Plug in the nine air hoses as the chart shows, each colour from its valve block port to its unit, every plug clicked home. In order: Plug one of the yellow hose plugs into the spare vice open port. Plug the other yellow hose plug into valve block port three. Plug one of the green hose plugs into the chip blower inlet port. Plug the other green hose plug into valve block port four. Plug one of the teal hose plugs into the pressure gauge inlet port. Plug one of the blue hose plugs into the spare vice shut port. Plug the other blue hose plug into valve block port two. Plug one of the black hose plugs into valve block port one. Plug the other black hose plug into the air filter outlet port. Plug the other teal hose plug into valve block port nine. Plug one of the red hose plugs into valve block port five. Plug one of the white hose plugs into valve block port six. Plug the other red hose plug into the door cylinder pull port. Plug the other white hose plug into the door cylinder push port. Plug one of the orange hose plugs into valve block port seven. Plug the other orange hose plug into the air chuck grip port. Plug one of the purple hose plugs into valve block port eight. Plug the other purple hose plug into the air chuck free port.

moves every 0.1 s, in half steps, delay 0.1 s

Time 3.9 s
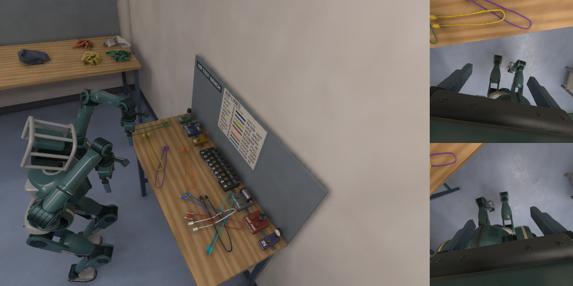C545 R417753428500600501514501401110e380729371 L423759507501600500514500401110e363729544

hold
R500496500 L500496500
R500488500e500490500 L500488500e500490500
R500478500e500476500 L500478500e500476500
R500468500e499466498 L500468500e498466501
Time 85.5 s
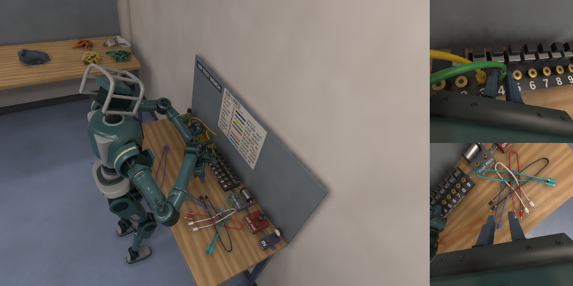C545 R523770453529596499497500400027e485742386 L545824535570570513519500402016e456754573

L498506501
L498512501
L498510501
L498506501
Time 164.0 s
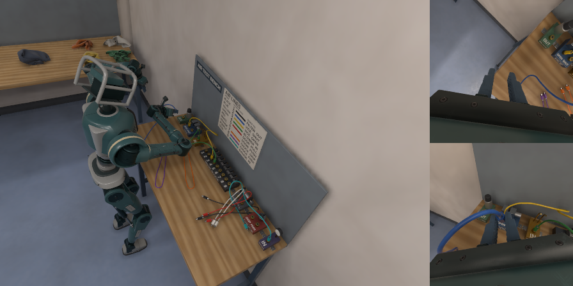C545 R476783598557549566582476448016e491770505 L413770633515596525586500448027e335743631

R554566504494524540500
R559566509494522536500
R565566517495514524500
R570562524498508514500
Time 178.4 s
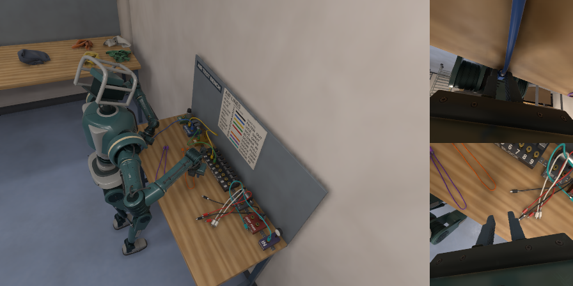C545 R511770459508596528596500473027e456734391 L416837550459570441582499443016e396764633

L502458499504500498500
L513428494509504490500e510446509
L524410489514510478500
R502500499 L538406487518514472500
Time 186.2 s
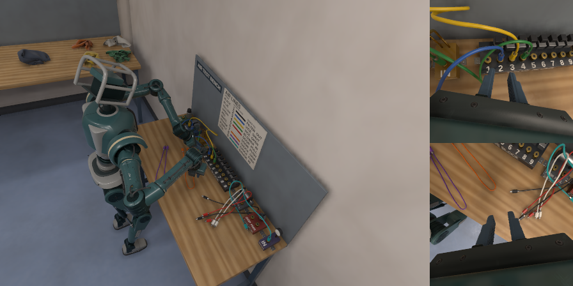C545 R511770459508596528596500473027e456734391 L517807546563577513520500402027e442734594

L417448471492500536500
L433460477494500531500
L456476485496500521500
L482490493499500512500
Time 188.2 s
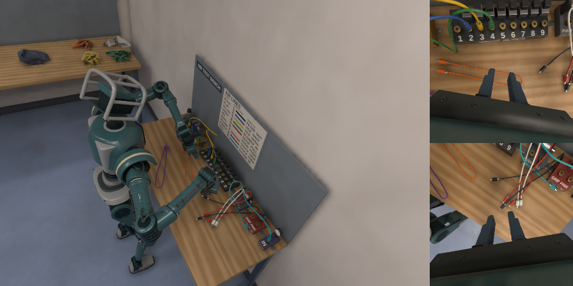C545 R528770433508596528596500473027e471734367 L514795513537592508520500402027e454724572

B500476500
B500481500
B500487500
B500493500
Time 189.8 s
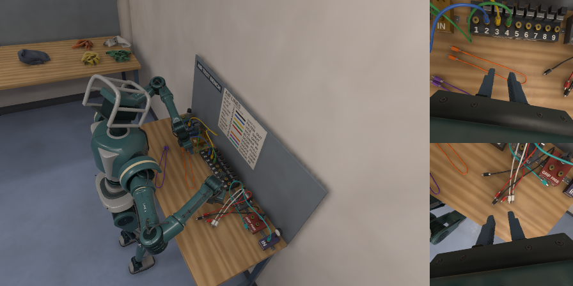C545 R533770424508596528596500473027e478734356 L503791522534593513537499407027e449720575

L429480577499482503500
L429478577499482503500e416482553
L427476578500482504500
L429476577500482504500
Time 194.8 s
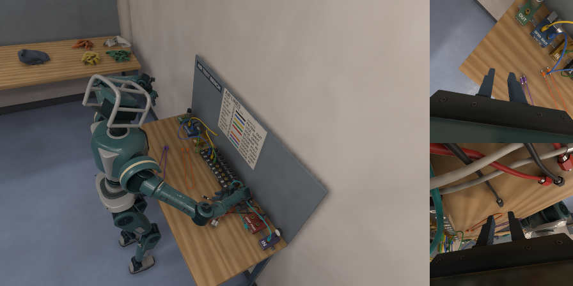C545 R542824465437571532455500411027e522763401 L435770597515596525586500449027e357743595

R453544527
R465546520500502500500
R479540512
R491534504
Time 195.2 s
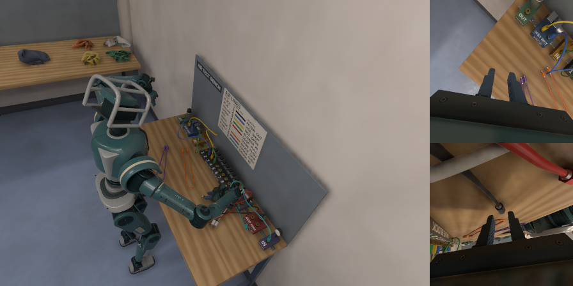C545 R533833470438571533453500412027e521767400 L435770597515596525586500449027e357743595

R498526501
R500520500
R502510499
R502510499500502500474
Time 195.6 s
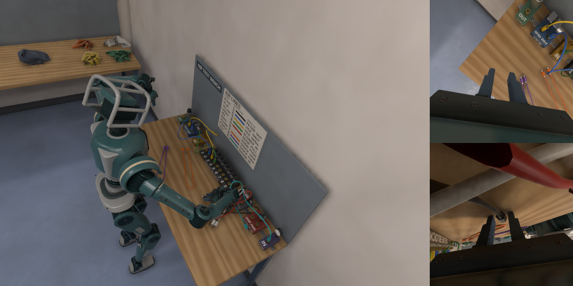C545 R532837470438571534453500412027e520769401 L435770597515596525586500449027e357742595

hold
hold
R498510496
hold
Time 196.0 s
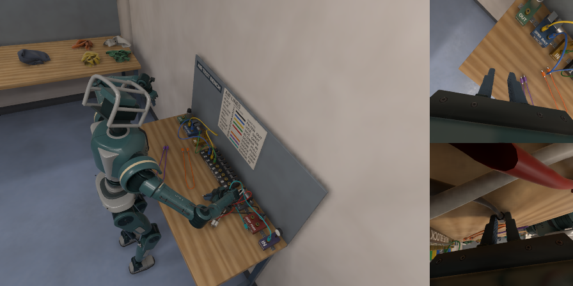C545 R533837471438570535452501412016e520770401 L435770597515596525586500449027e357743595

hold
R499488498
R495466502
R469456518e501476482
R435464531e498480481
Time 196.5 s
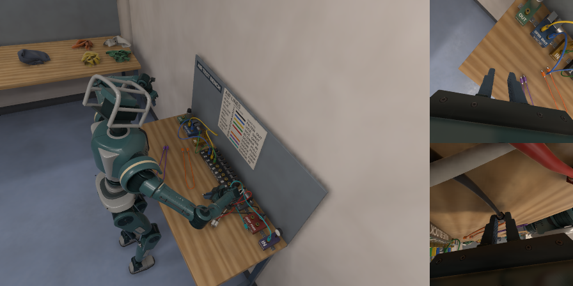C545 R532833471438571534452500412016e520768400 L435770597515596525586500449027e357743595

R419468538
R418466543500500504500
R421462544501502506500
R424460545501504506500
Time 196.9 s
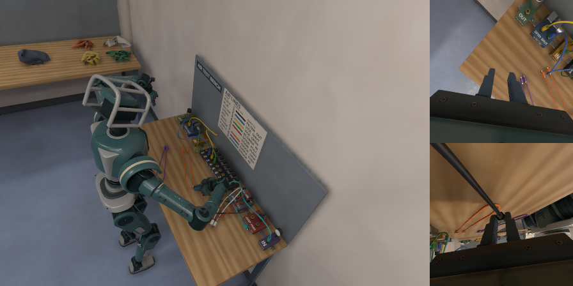C545 R514826480437570534452499412016e520765396 L435770597515596525586500449027e357742595

R425456544501504508500
R426452546500504509500
R431448546500504509500
R433444547501504508500e513490525
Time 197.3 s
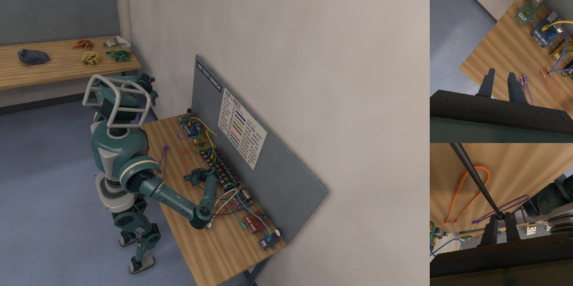C545 R498816490435567536449496414016e521765398 L435770597515596525586500449027e357742595

R435442546501504508500
R437440545500504509500
R441436546500504509500
R444432547501502508500
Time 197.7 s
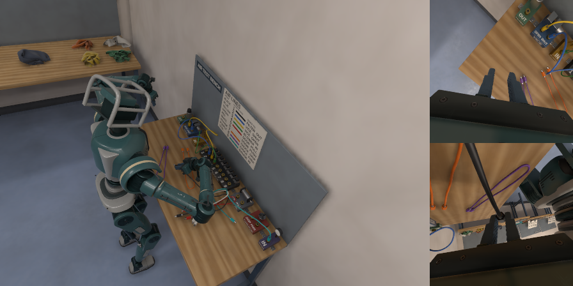C545 R484803500432563538447493416016e523763404 L435770597515596525586500449027e357742595

R449432547504502509500
R450428546506504508500
R454424544506504508500
R455422542508504508500e512470547
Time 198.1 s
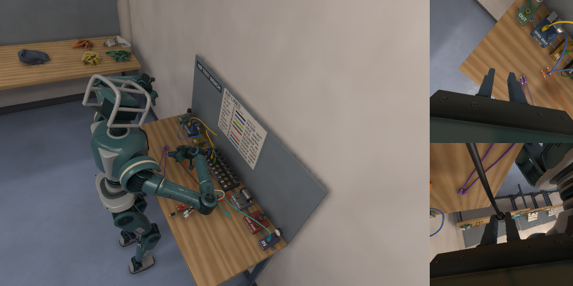C545 R473788510429558541446492417016e527761413 L435770597515596525586500449027e357742595

R458420543508504508500e511472545
R460418542508504508500e508472549
R463418540508504508500
R467416539508504508500
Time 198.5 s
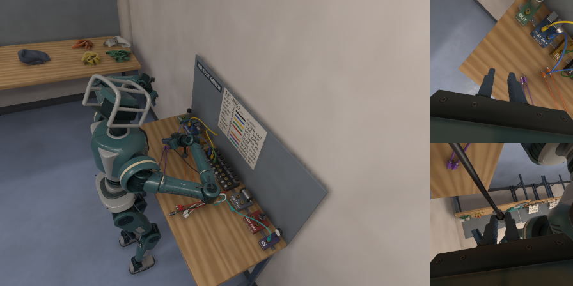C545 R464770519427551546444494418016e529755424 L435770597515596525586500449027e357742595

R468412536509504509500
R472414535508502508500
R475426528507502506500
R481442522507502506500
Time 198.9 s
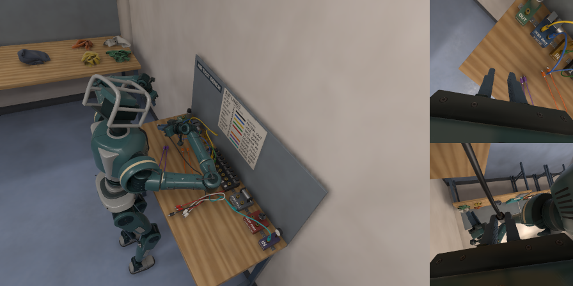C545 R458752527426545550442495418016e530748434 L435770597515596525586500449027e357742595

R490468511
R497490503
hold
hold
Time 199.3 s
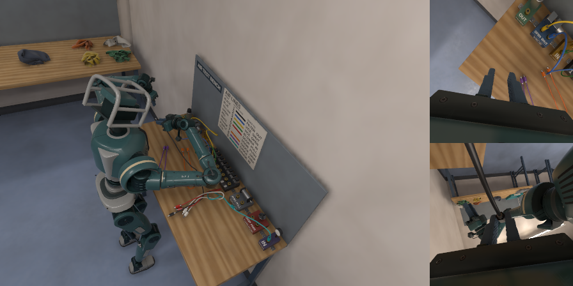C545 R456746529425542551442496419016e530745437 L435770597515596525586500449027e357742595

hold
hold
hold
hold
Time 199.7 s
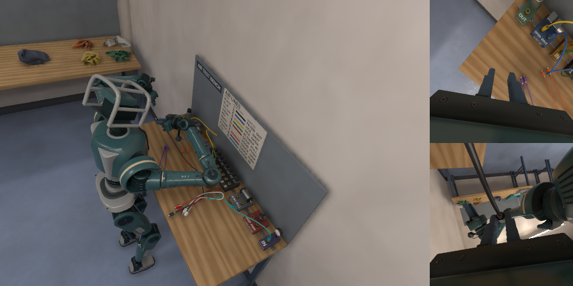C545 R456746529425542551442496419016e530745437 L435770597515596525586500449027e357742595

R494478507501500502500
R489456516502502504500
R483436521504502505500
R480424524507502506500
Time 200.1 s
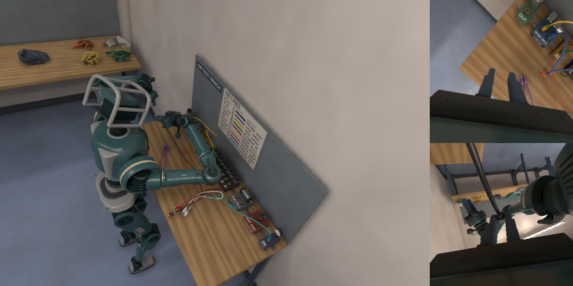C545 R454740531425540552441495419016e529743439 L435770597515596525586500449027e357742595

R482418523508502508500
R482414523508502508500e491460528
R484414523508502508500e488456527
R486414522508502508500
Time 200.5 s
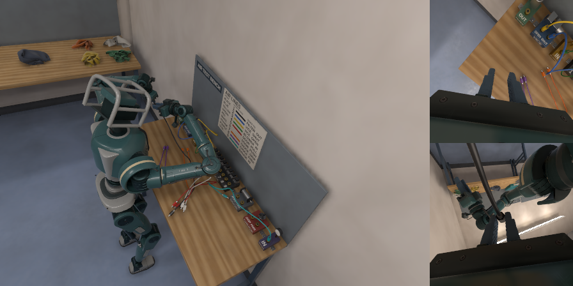C545 R450722536424534555441497420016e528735446 L435770597515596525586500449027e357742595

R487414519508502508500
R488414518508502508500
R489414516508502508500
R489414516508502508500
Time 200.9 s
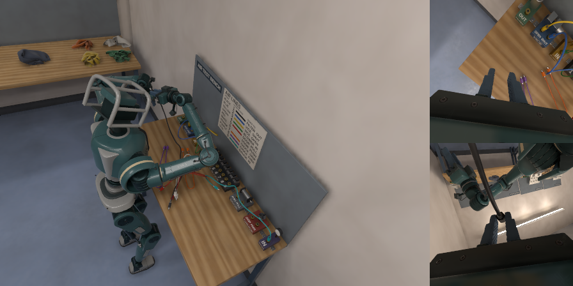C545 R448703540423527558440498420016e524726452 L435770597515596525586500449027e357742595

R490414513506502508500
R492414512505502507500
R494412511507502506500
R494412511508502508500
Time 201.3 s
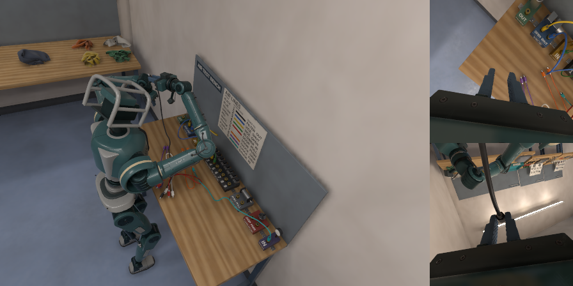C545 R446684543422520560439499421016e520718457 L435770597515596525586500449027e357742595

R493412510508500508500e472460517
R495412509508500508500e470458516
R496412506508502508500
R498414505508502508500
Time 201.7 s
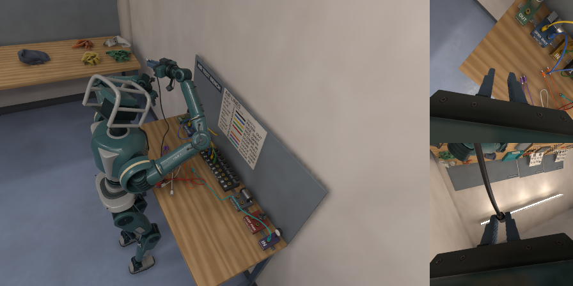C545 R445665545422513561439500421016e514709461 L435770597515596525586500449027e357742595

R498414505507500506500
R498416505507500506500
R497436503
R498456501503502503500
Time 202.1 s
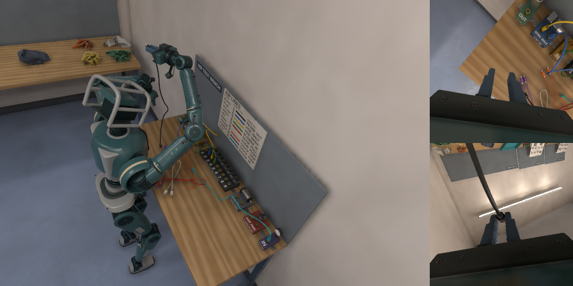C545 R444647546421507561439501421016e506701466 L435770597515596525586500449027e357742595

R502478499
hold
hold
hold
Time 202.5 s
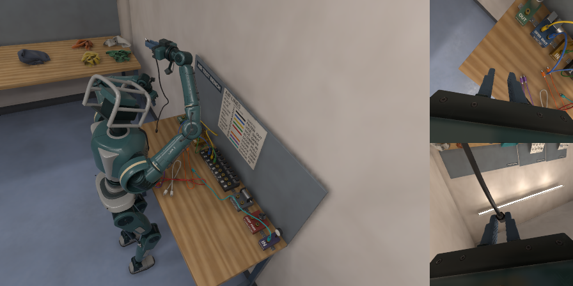C545 R444643546422505562438502422016e502698466 L435770597515596525586500449027e357742595

hold
hold
hold
hold
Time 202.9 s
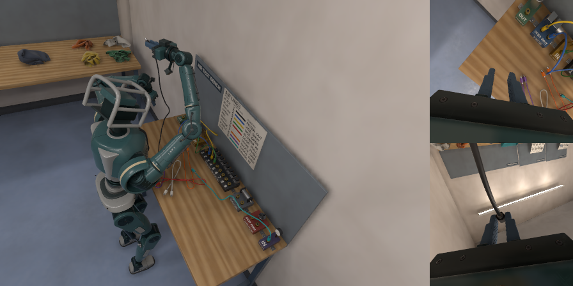C545 R444643546422505562438502422016e502698466 L435770597515596525586500449027e357742595

hold
hold
hold
hold
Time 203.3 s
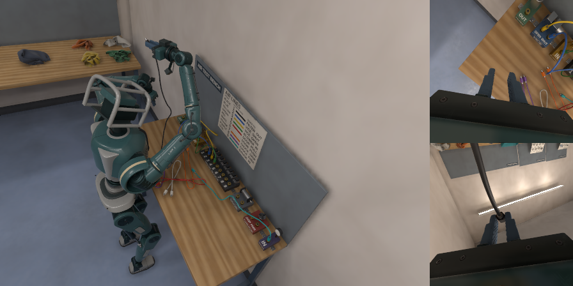C545 R444643546422505562438502422016e502698466 L435770597515596525586500449027e357742595

hold
hold
hold
hold
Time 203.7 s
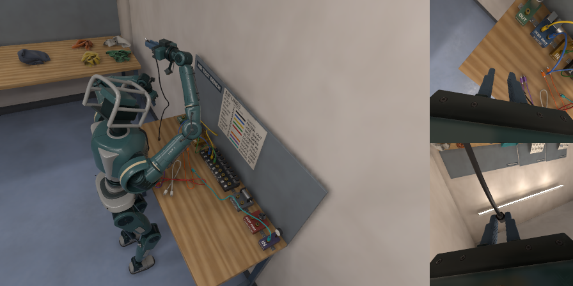C545 R444643546422505562438502422016e502698466 L435770597515596525586500449027e357742595

hold
hold
hold
hold
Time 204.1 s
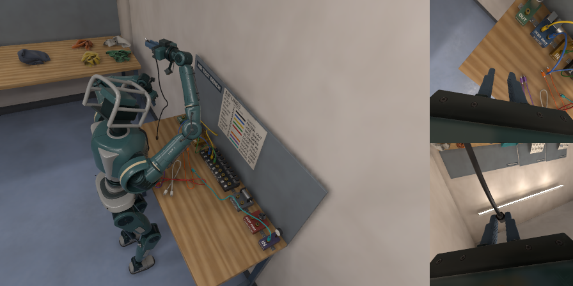C545 R444643546422505562438502422016e502698466 L435770597515596525586500449027e357742595

hold
hold
hold
hold
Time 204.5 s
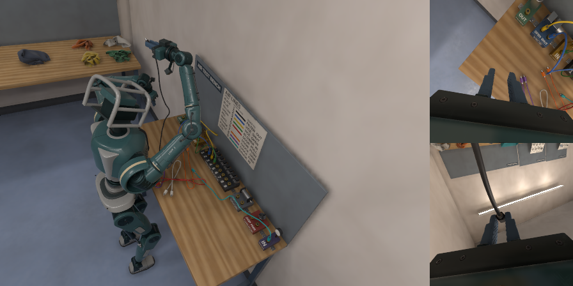C545 R444643546422505562438502422016e502698466 L435770597515596525586500449027e357742595

hold
hold
hold
hold
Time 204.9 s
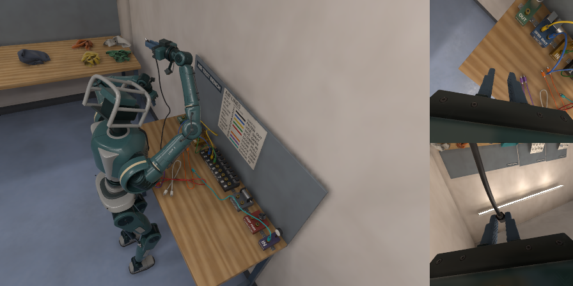C545 R444643546422505562438502422016e502698466 L435770597515596525586500449027e357742595

hold
hold
hold
hold
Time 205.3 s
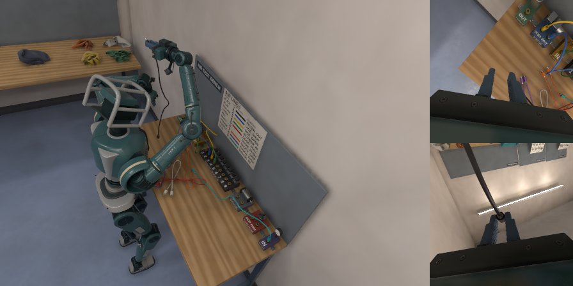C545 R444643546422505562438502422016e502698466 L435770597515596525586500449027e357742595

hold
hold
hold
hold
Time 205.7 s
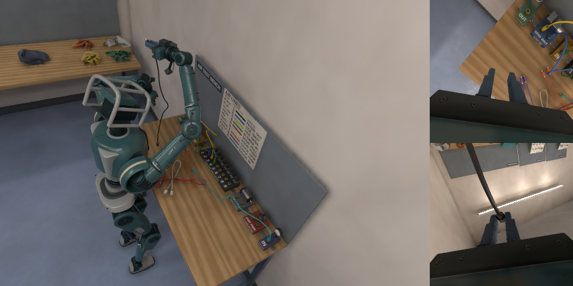C545 R444643546422505562438502422016e502698466 L435770597515596525586500449027e357742595

hold
hold
hold
hold
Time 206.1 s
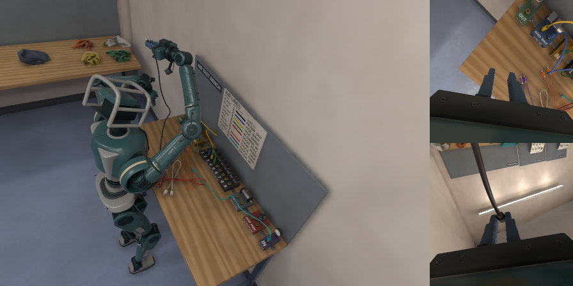C545 R444643546422505562438502422016e502698466 L435770597515596525586500449027e357742595

hold
hold
hold
hold
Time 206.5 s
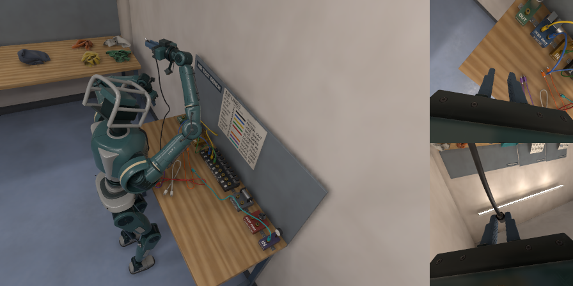C545 R444643546422505562438502422016e502698466 L435770597515596525586500449027e357742595

hold
hold
hold
B500501500
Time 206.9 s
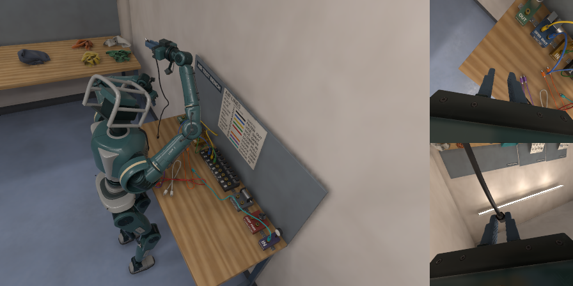C545 R444643546422505562438502422016e502698466 L435770597515596525586500449027e357742595

B500505500
B500510500
B501516500
B501522500
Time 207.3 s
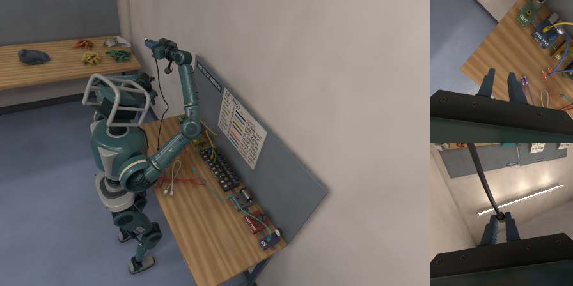C545 R443643548422505562438502422016e501698468 L433770599515596525586500449027e356742597

B501527500
B501530500
B501533500
B501535500
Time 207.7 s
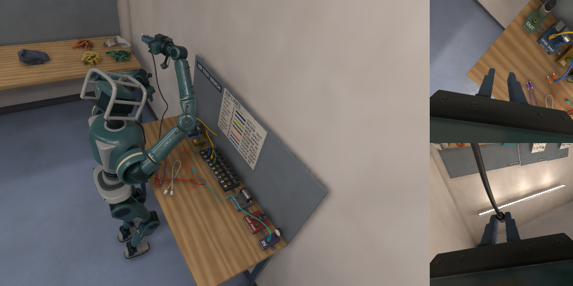C545 R437643558422505562438502422016e496698478 L428770610515596525586500449027e350742607

R499500503 B501535500
B501535500
B500534500
B500531500
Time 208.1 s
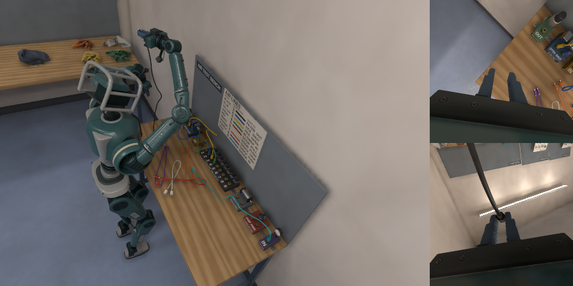C545 R429643572422505562438502422016e489698491 L420770624515596525586500449027e343742620

B501528500
B501523500
B501519500
B500513500
